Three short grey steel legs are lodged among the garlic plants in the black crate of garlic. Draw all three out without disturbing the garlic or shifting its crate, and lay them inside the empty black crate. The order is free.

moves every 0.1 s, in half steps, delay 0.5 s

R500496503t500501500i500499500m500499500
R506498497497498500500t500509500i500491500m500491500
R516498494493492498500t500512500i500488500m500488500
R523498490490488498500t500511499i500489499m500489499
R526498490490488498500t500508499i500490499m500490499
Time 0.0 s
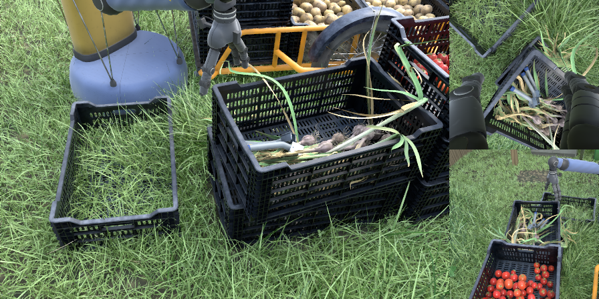C545 R502677505500600500560500580152t500408677i515590678m485590678e407654582

R527500488489488497500t500506500i500489500m500489500
R526500487489488497500t500506500i500488500m500488500
R526498487490488495500t500506500i500488500m500488500
R527498488490488495500t500507500i500488500m500488500
R526498490489488497500t500508500i500488500m500488500
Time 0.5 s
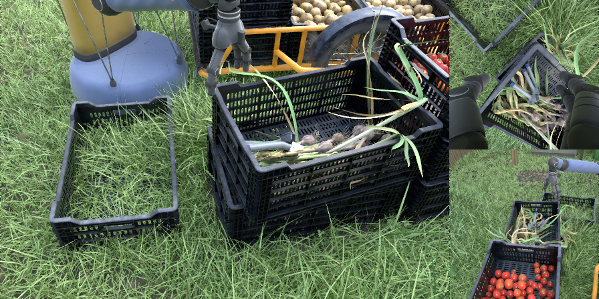C545 R507677503501600494553505585127t500424676i515573678m485573678e407654579

R525498488490486498500t500509500i500488500m500488500
R525500488490486498500t500509500i500488500m500488500
R526502490489488497500t500509500i500488500m500488500
R525502488489488497500t500510500i500488500m500488500
R523504490490488495500t500510500i500488500m500488500
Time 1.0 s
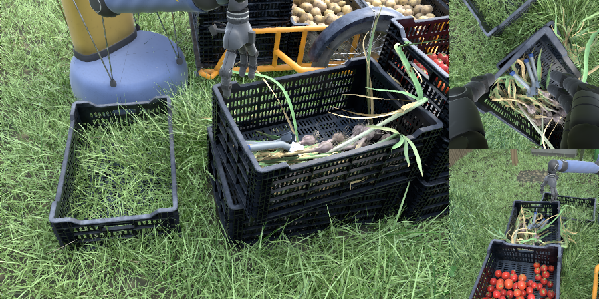C545 R514678499504599485544512589101t500433677i515556678m485556678e406653574

R523510493490488495500t500511500i500488500m500488500
R522514494489486497500t500512500i500488500m500488500
R522518491489486497500t500512500i500489500m500489500
R522522491490488495500t500512500i500495500m500495500
R522530494492488497500t500512500i500496500m500496500
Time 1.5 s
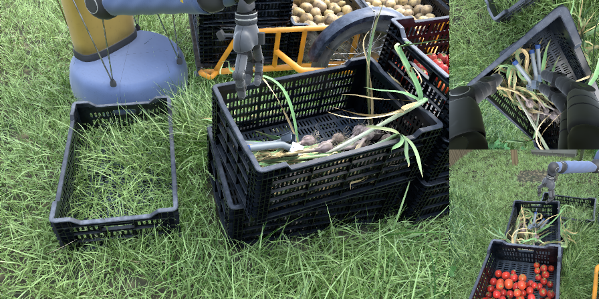C545 R521679495509597476533520592068t500448677i515538678m485538678e404651568

R520534495492488497500t500513500
R519538497492490497500t500503499i500496499m500496499
R514540498492490497500t500509496i500490497m500490497
R513540499492490497500t500504499i500498499m500498499
R510536499493492498500t500511498i500495499m500495499
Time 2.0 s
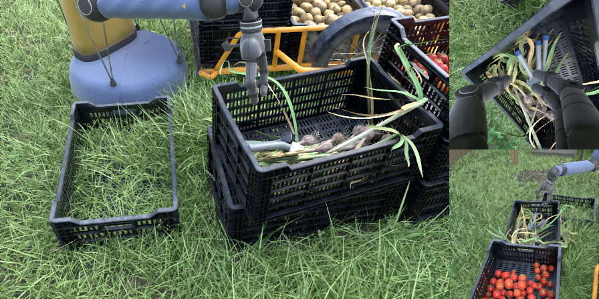C545 R527686493514594469522528593036t500467677i515525678m485525678e400650561

R506524500496494498500t500499502i500505502m500505502
hold
R500498503
hold
hold
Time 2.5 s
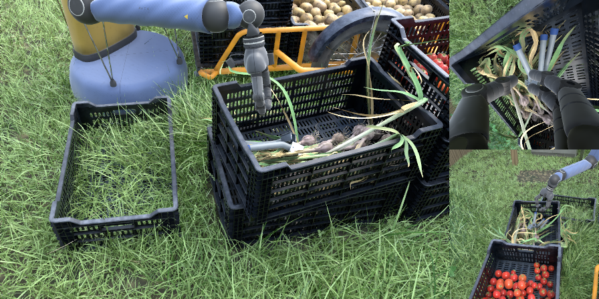C545 R532698492518591463514535593015t500480674i515518676m485518676e396647553

hold
hold
R501494501
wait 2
R500500503
R500516506
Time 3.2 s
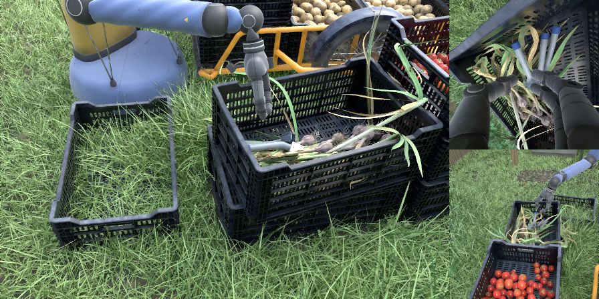C545 R532699492519591463513535593024t500476676i515523678m485523678e395647553

R502536509
R504554510
R505562512499498499500e501502504
R505566514e502504509
R505562514500498500500e504502504
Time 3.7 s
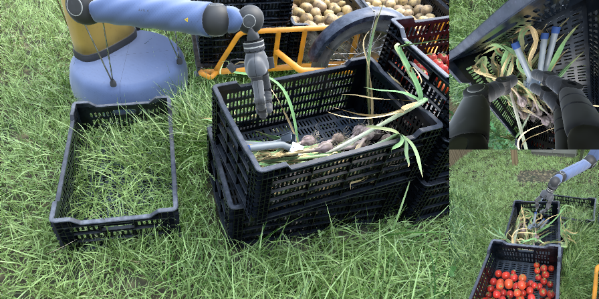C545 R532700492519591463513535593024t500476676i515523678m485523678e395647553

R504550510500498500500e506500500
R502538509e506500503
R501520507e504500504
Re503500503
hold
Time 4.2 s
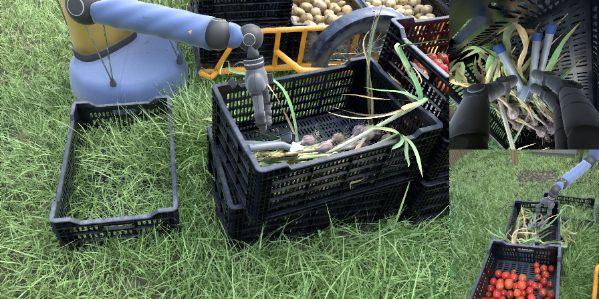C545 R534718495520591463512535593024t500476676i515523678m485523678e395647553

hold
R506518497
R513536494
R515536492
R508528490
R503518492
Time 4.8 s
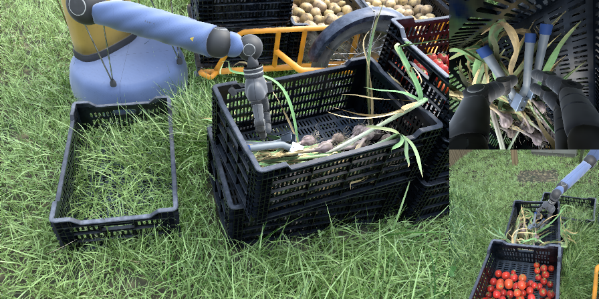C545 R534723496520591463512535593024t500476676i515523678m485523678e396647553

R502514493
R502508493
Rt500495502
Rt500493502
Rt500492503
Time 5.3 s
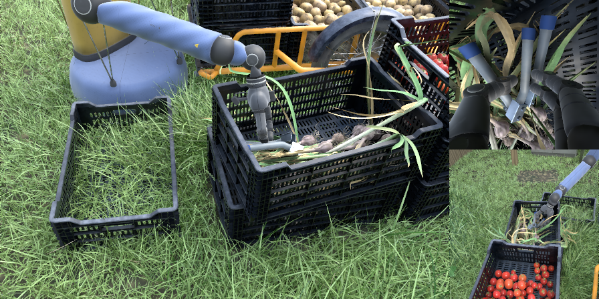C545 R537732494520591463512535593022t500478675i515523678m485523678e401646552

Rt500499502m500495500
Rt500501502
Rt500502501i500501500m500494500
R499500499t500502499i500498499m500496498
Rt500510495i500490497m500488495
Rt500519491i500483494m500482492
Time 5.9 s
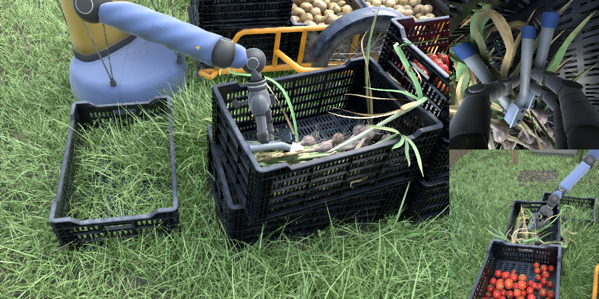C545 R537733494520591463512535593019t500480675i515521678m485522678e401646552

Rt500522490i500482494m500480492
Rt500521490
hold
hold
R499492501
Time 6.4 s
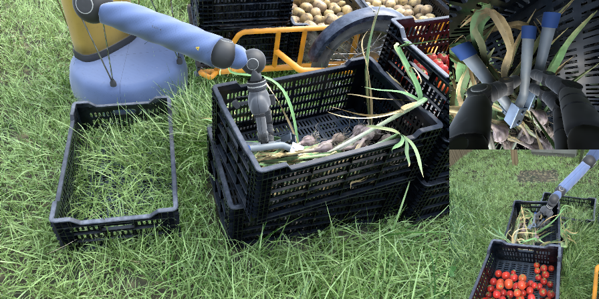C545 R537734494520591463512535593014t500483675i515520677m485520678e401646552

R498484504
R497480506
R497478506
R496470504
R494462503
R492458500
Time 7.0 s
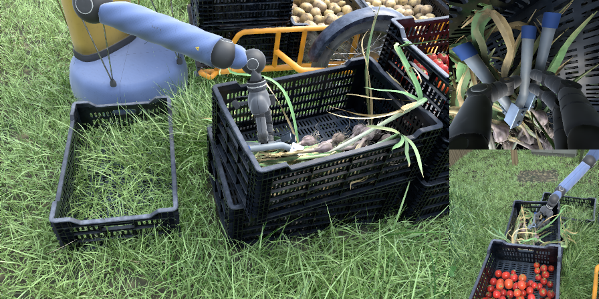C545 R537733494520591463512535593014t500483675i515520677m485519678e401646552

R493458498
R496470501
hold
hold
hold
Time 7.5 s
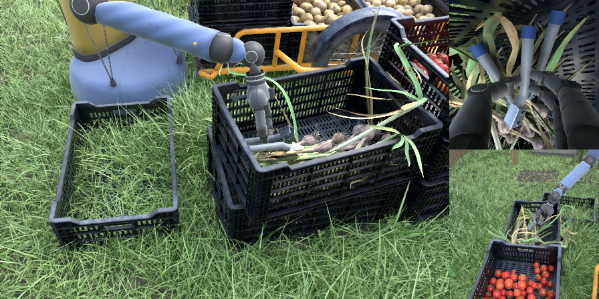C545 R535726495520591463512535593014t500483675i515520677m485519678e397647552

R500470500
R501442499
R504416496
R504402496
R503394497
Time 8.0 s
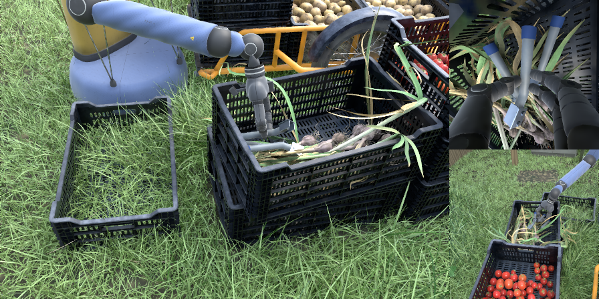C545 R535722494520591463512535593014t500483675i515520677m485519678e397647552

R496394496
R472402493501502501500
R445416493506502503500
R420448495507500505500
R401476493505498506500
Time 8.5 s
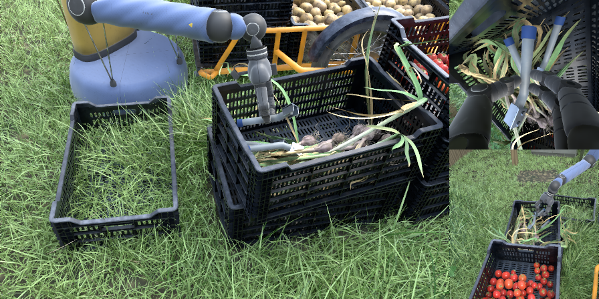C545 R535700493520591463512535593014t500483675i515520677m485519678e397647552

R394492494507500507500
R391496494508500506500e466526566
R393500495508500506500e469522567
R393502495507500507500e476518563
R394506494507500507500
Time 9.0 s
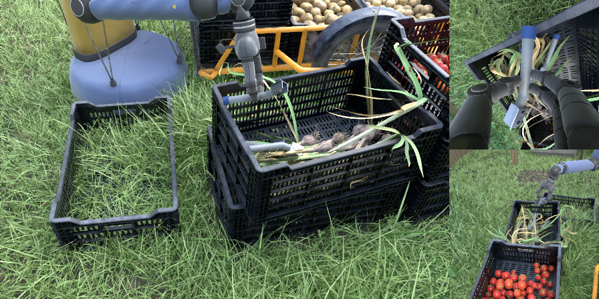C545 R519682491519593467511531594014t500483675i515520677m485519678e393653565

R396514493507500507500
R397524494507500507500
R400532494507500507500
R404542496508500506500
R410552496508500506500
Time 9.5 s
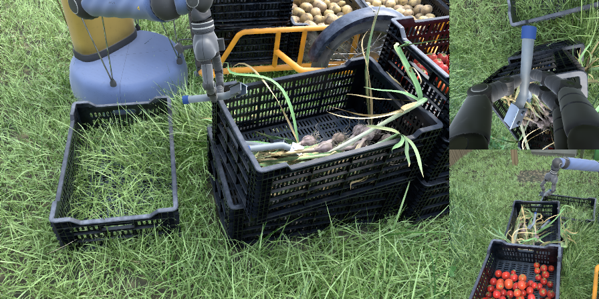C545 R489683489515596475509524597014t500483675i515520677m485519678e387659585

R415562496507500507500
R422570495505500506500
R429578497504500504500
R435580497504498504500
R441584497505500506500
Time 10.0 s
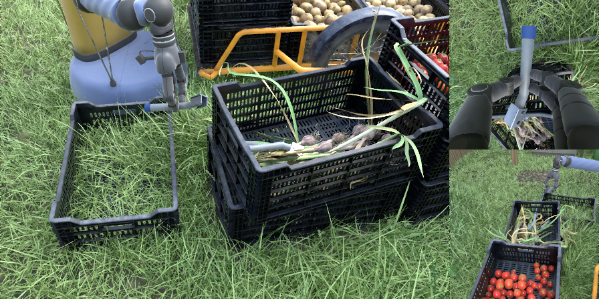C545 R460695487510598483507516598014t500483675i515520677m485519678e384661600

R448588496506500503500
R448590496506500503500
R446588498504500504500
R449588498504498504500
R451588496506498503500e469500487
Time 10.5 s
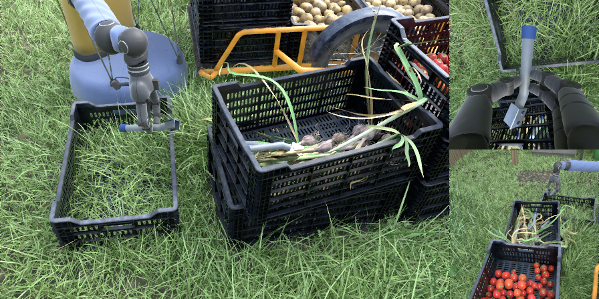C545 R443716487506599488506511599014t500483675i515520677m485519678e375662604

R449588498506500503500
R450588499503500503500
R452588498503500503500
R456590497506500503500
R463592496506500503500i500482493m500481493e489494461
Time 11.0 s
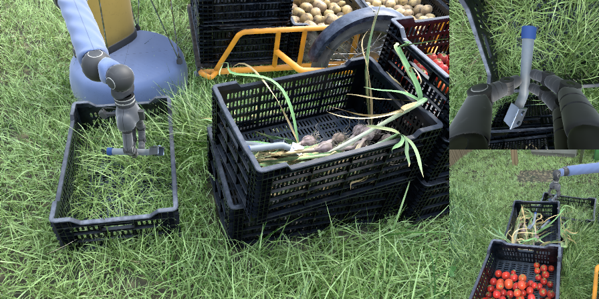C545 R429742485503600494505506600014t500483675i515520677m485519678e365662600

R469596499503498503500e493494460
R475598499
R480596499500500500500
R486590499
R492580500
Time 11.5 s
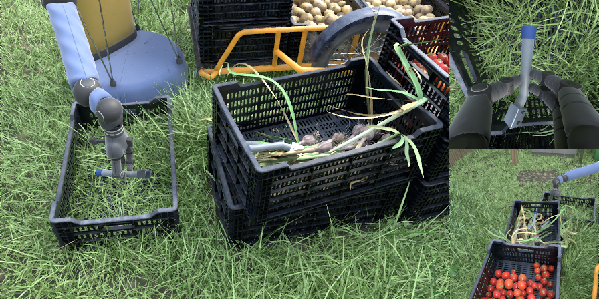C545 R417769485500600500505500600014t500483675i515519677m485519678e359661591

R496564501e524492464
R500544500
R501520501
hold
R499496501
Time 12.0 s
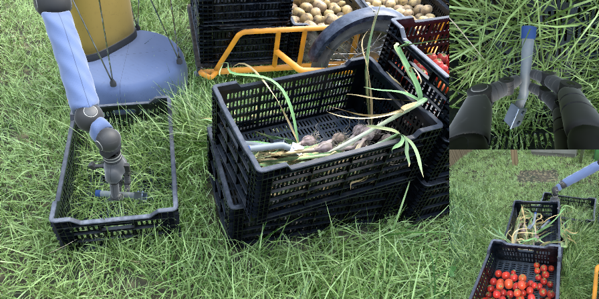C545 R412796485499600501504499600014t500483675i515519677m485519678e360659578

hold
hold
R501500501
R501506501
R500506500
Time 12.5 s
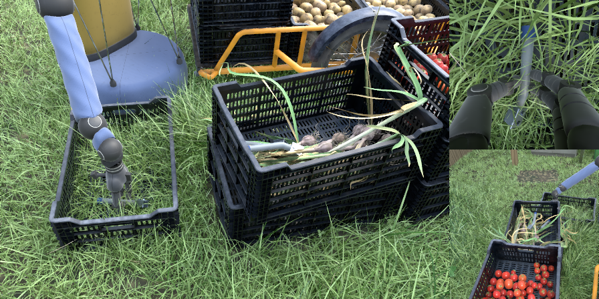C545 R412803485499600500504500600014t500483675i515519677m485519678e363658574

R500506500
R500506500
R501506499
R501506499
R501506501
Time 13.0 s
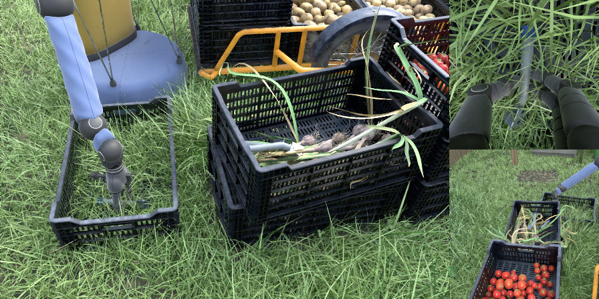C545 R412804485499600500504500600014t500483675i515519677m485519678e364658573

R500496500
hold
R499496501
hold
hold
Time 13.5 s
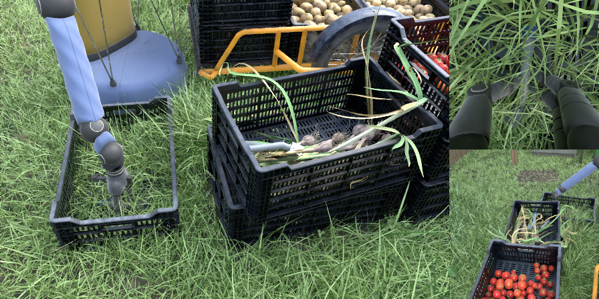C545 R412807484499600500504500600014t500483675i515519677m485519678e365657571

hold
Rt500518492i500485494m500484494
Rt500508497i500493498m500493498
Rt500499500i500501500m500501500
R501498501t500498500i500502500m500502500
Rt500498500i500503500m500503500
Rt500497500i500504500m500504500
Rt500492500i500507500m500506500
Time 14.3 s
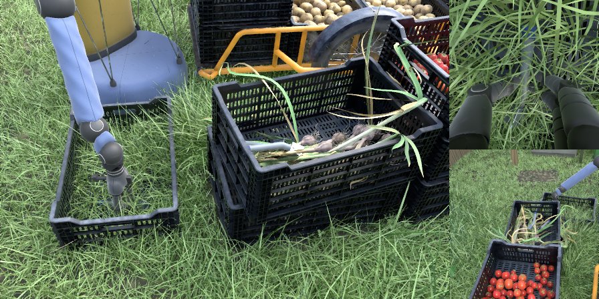C545 R412807485499600500504500600015t500482676i515520677m485520678e365657571

Rt500491501i500505501
hold
hold
Rm500501500
hold
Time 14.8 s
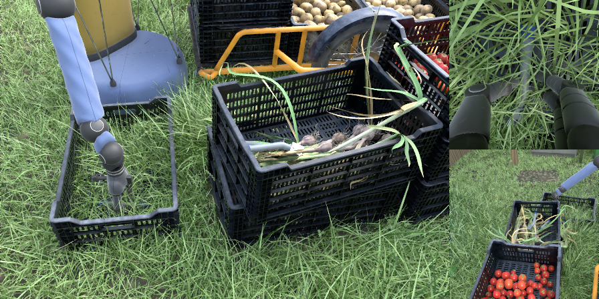C545 R412807485499600500504500600025t500477676i515525677m485525678e365657571

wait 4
R500470500t500501500i500499500m500499500
R503442500t500507498i500494498m500494498
R507418502t500503500i500496500m500496500
R511404501t500506499i500494499m500495499e478510550
R516396499t500513496i500489497m500490497e491510549
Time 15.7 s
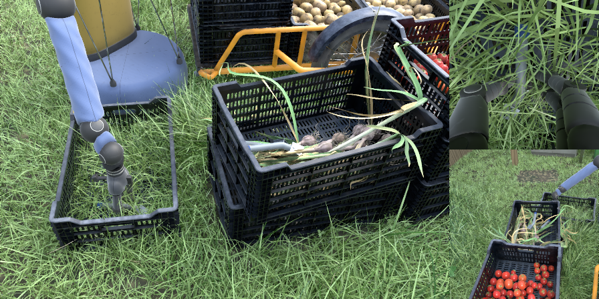C545 R412807485499600500504500600035t500470677i515528678m485528678e365657571

R521394500t500499500i500501500m500501500e501508543
R527396500e508506536
R535398500499498501500t500493503i500506502m500505502e514506530
R544400501496496501500
R551402502494494503500
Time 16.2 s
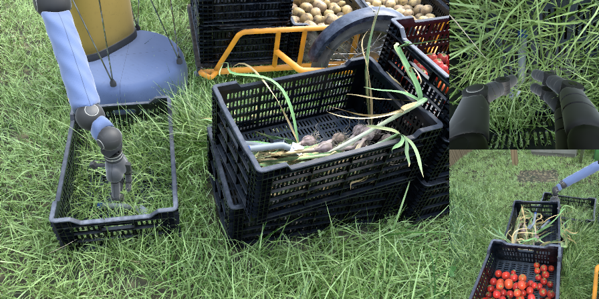C545 R414785485500600500504500600018t500479675i515520677m485521677e358660584

R557406503493492504500
R559408500491492502500
R565412500493494501500
R569414502494494503500
R569414502493492504500
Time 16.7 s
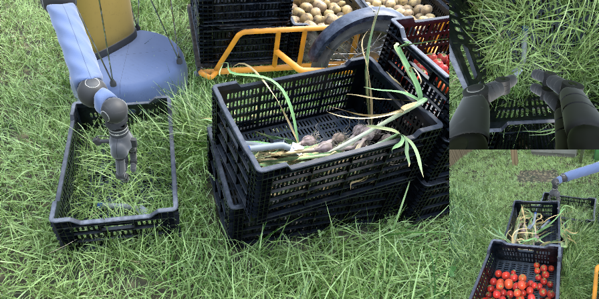C545 R424758485499600497501503600027t500475677i515524678m485524678e360661592

R568414500491492502500
R569416502493494501500
R569416502494494503500
R568414500494492503500
R568416500493492501500
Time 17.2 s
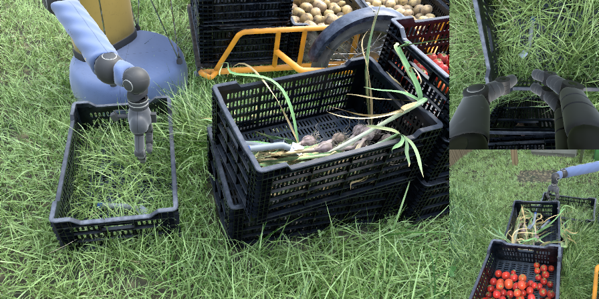C545 R442734484496599489494511599027t500475677i515524678m485524678e362661590

R569418502493494501500e530492465
R572420502491494502500e533488459
R579428504491492502500e545486454
R586434502491492502500e550484451
R591444501494494503500e553482449
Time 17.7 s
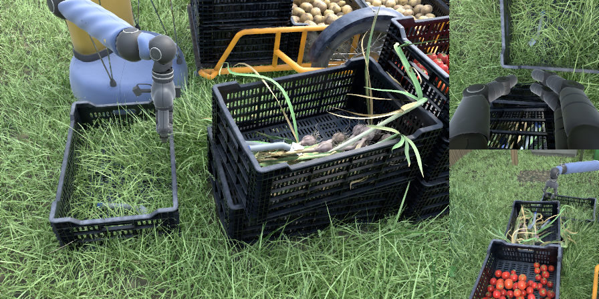C545 R461712484496598481487518598027t500475677i515524678m485524678e370660583

R595452500494494503500e559478449
R599464502493494501500
R605472502493494501500
R605484502494492500500
R605490502494492500500
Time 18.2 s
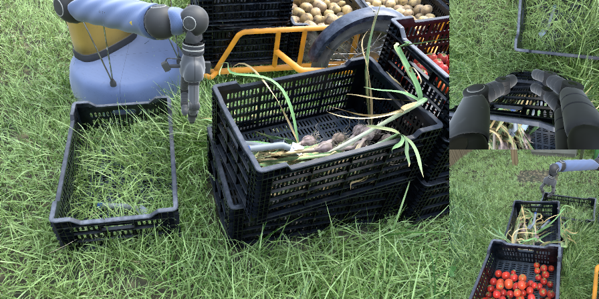C545 R483693484494596474481525595027t500475677i515524678m485524678e381656569

R605496502494494500500
R605502502494494500500
R598522503494494500500
R588542504494494500500
R568562506
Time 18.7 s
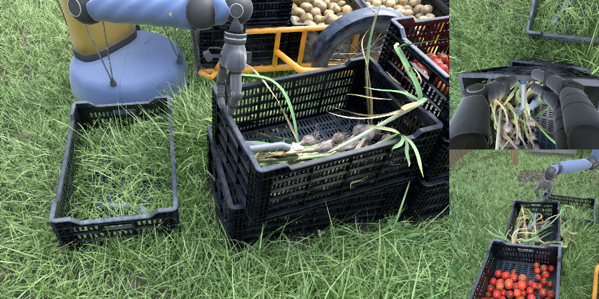C545 R515688484494594467474531591027t500475677i515524678m485524678e399647554

R546574506
R525572507
R511556506
R503530506
R500506503
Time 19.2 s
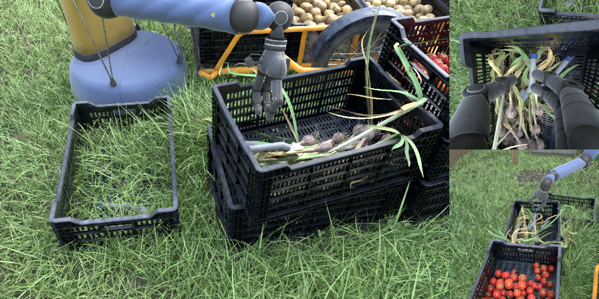C545 R537697484493592462470534589027t500475677i515524678m485524678e417636544

hold
hold
hold
R500520500
R501540499
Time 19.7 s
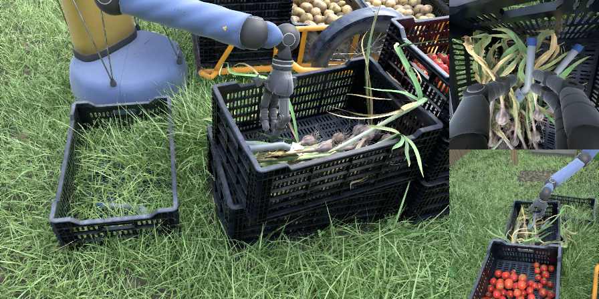C545 R541709485494592462470534589027t500475677i515524678m485524678e420634543

R500548497
R500544494
R499536493e511496503
R498524491
R497518494
